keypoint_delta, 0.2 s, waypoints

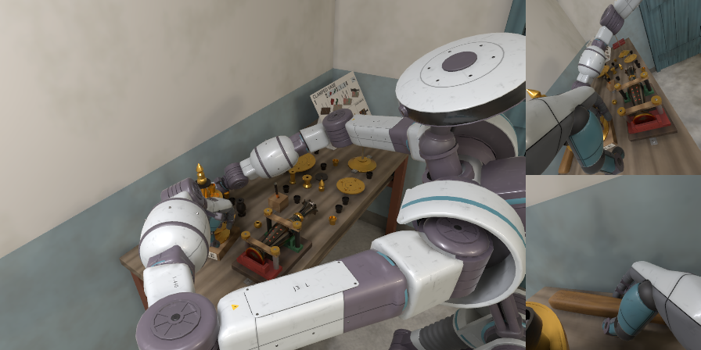R -361 962 1177, -45 75 -48, -77 -6 63, 29, tips 22 25 153, 21 94 155, 9 54 84. L -176 778 846, 0 100 0, -38 0 -93, 39, tips 22 -17 145, 22 -99 146, 9 -54 92. Base. Camera 983, -4 56 83, 100 7 0

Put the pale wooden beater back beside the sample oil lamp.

R500500500503501497496500503t499495500i500500500m500499506 L500500500502500504498500496t500500500i500500500m500500500 B500500500
